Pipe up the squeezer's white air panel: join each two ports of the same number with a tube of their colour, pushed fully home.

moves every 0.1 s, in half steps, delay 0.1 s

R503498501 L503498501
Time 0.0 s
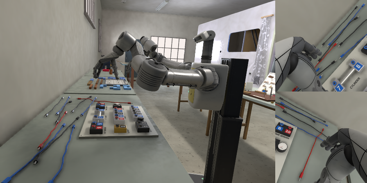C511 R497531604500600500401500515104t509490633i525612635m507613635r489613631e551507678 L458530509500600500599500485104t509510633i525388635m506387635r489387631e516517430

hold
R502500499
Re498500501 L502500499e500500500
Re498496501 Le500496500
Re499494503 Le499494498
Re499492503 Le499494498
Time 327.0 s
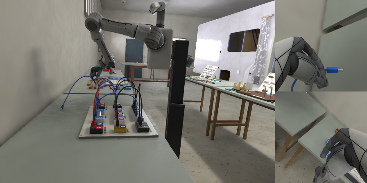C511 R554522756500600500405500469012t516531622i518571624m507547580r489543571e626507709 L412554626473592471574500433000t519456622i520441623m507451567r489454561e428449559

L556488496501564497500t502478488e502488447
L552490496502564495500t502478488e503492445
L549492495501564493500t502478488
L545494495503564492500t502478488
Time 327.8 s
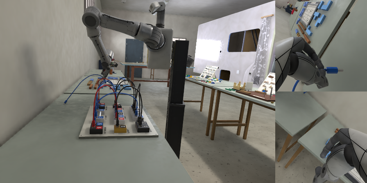C511 R554522756500600500405500469012t516531622i518571624m507547580r489543571e626507709 L432551626467594503491500400000t519456622i520441623m507451567r489454561e430446536

L527484473501566497500t502478488
L523482466502564499500t502478488
L518480455503564501500t502478488
L512476444504564504500t502478488
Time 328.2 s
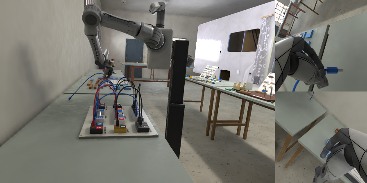C511 R554522756500600500405500469012t516531622i518571624m507547580r489543571e626507709 L438548621472594518446500416000t519456622i520441623m507451567r489454561e432446526

L504472433508564507500t502478488
L496466421511562508500t502478488e533516418
L487462408514558511500t502478488e543518411
L476458395521554510500t502478488e552514409
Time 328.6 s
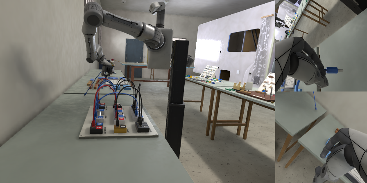C511 R554522756500600500405500469012t516531622i518571624m507547580r489543571e626507709 L438541607478591536414500449000t519456622i520441623m507451567r489454561e438448511

L468456388524550508500t502478488
L464456388527544509500t502478488
L460458390528536506500t502478488
L458460391529532503500t502478488
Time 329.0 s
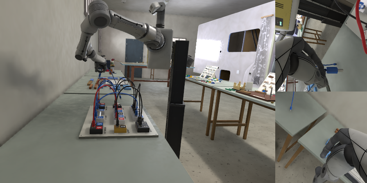C511 R554522756500600500405500469012t516531622i518571624m507547580r489543571e626507709 L431531585488580559402500481000t519456622i520441623m507451567r489454561e450451492

L458462389528532502500t502478488e530508467
L458466389530534501500t502478488e514508484
L459476388530536498500t502478488
L465490386530540494500t502478488
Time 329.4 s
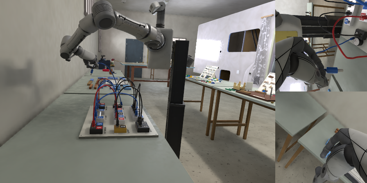C511 R554522756500600500405500469012t516531622i518571624m507547580r489543571e626507709 L422523562504565576400500505000t519456621i520441623m507451567r489454561e457453483

L480520407522540491500t502478488
L506562445512534492500t502478488
L528590488501526493500t502478488
L542598521491516496500t502478488e472540530
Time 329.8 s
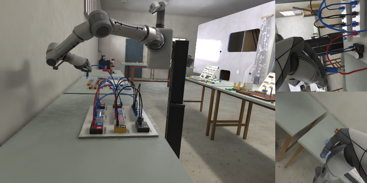C511 R554522756500600500405500469012t516531622i518571624m507547580r489543571e626507709 L421531546528552580405504531000t519456621i520441623m507451567r489454561e452463487

L548596538486510498500t502478488
L547592539487506500500t502478488
L539588532488506499500t502478488
L531578525489504501500t502478488
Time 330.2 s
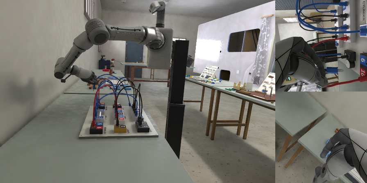C511 R554522756500600500405500469012t516531622i518571624m507547580r489543571e626506709 L431552554535558573408509538000t519456621i520441623m507451567r489454561e447472492

L523570520491502500500t502478488
L518558513496502500500t502478488
L513546507496502502500t502480490i504521487
L506536504t502482492i504519489r500499499e493518513
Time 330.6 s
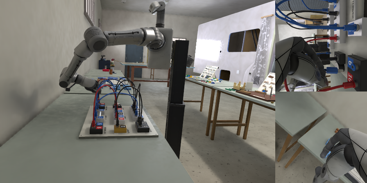C511 R554522756500600500405500469012t516531622i518571624m507547580r489543571e626506709 L435566558537561570409511539000t519456621i520441623m507451567r489454561e445481496

L503522501t501487495i502514493m500500499e494512510
L503508501t501490496i502511494e495502507
Lt501490496i502511494m500500501e500500500
Lt501489496m500500501
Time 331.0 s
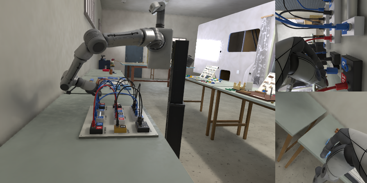C511 R554522756500600500405500469012t516531622i518571624m507547580r489543571e626507709 L435571558537562569409511539000t519456622i519441624m507451566r489453560e444483498

Lt501489496
Lt501489496
Lt501489496
L502500499499500498500t501489496
L499500498495500491500t501489496
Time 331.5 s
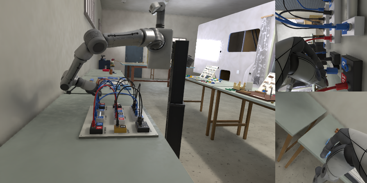C511 R554522756500600500405500469012t516531622i518571624m507547580r489543571e626507709 L435570558537562569409511539000t519457622i519441624m507451567r489453560e444483498

L499502498490500485500t501489496
L497504499490500485500t501489496
L500504500493500486500t501489496
L502504499495500491500t501489496
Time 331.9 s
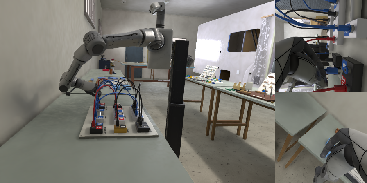C511 R554522756500600500405500469012t516531622i518571624m507547580r489543571e626507709 L435571558542563566410521538000t519456622i519441624m507451567r489453560e442486502

L502506499t501489496
L502506499t501489496
L502506499t501489496
L502506499t501489496
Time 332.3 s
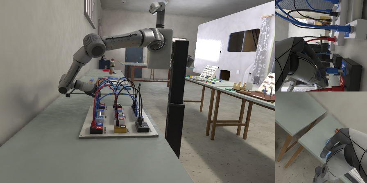C511 R554522756500600500405500469012t516531622i518571624m507547580r489543571e626507709 L435572558545562564411525538000t519456622i519441624m507451567r489453560e441488504

L502506499t501489496
Lt501489496
Lt501489496
Lt501489496
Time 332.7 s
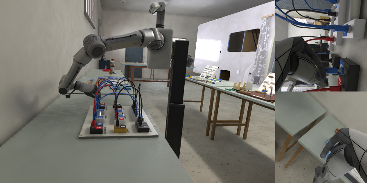C511 R554522756500600500405500469012t516531622i518571624m507547580r489543571e626507709 L435574558545562564411525538000t519456622i519441624m507451567r489453560e441489504

Lt501489496
Lt501489496
Lt501489496
L502500499t501489496
L502502499t501489496
Lt501489496
Lt501489496
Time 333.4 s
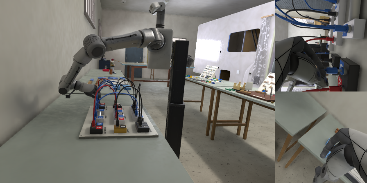C511 R554522756500600500405500469012t516531622i518571624m507547580r489543571e626507709 L435574558545562564411525538000t519456622i519441624m507451567r489453560e441490504

Lt501488495i502512493
Lt501485494i503515492
L502502499t502482491i504518489r500501501
L502508499t502479490i504520487
L504514498t503477488i505522485
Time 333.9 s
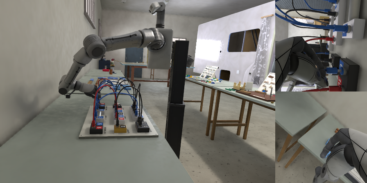C511 R554522756500600500405500469012t516531622i518571624m507547580r489543571e626507709 L435574558545562564411525538000t519456622i519442624m507451567r489453560e441490505

L504516498t503478489
L502514499t502482492i504518489r500499499
L502516499t502480490i504520487
L502514499t503477488i505522485
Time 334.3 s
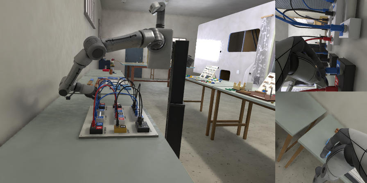C511 R554522756500600500405500469012t516531622i518571624m507547580r489543571e626507709 L435577558545562564411525538000t519456622i519441624m507451567r489453560e441492505

L501510497t503476488i505523485
Lt503476488
Lt503476488
Lt503476488
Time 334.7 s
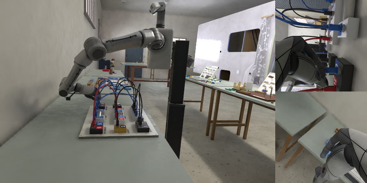C511 R555522756500600500405500469012t516531622i518571624m507547580r489543571e626507709 L435577558545562564411525538000t519456622i519441624m507451567r489453560e441493506

L501506497t503477488
L501498497t503477488
L501494497t502479489i504521486m500500501r500501501
Lt500491495i502510493m500499503r500502505
Lt498506499i499495498m500501507r500503508
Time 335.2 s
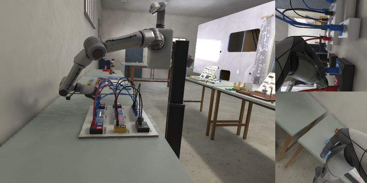C511 R554522756500600500405500469012t516531622i518571624m507547580r489543571e626507709 L435577558545562564411525538000t519456622i519441624m507451568r489453560e441492505

Lt498513500i498488500m500502511r500503510
Lt497514501i498487501r500502508
Li499491501r500500504
Lt500503500i500498500m499500502
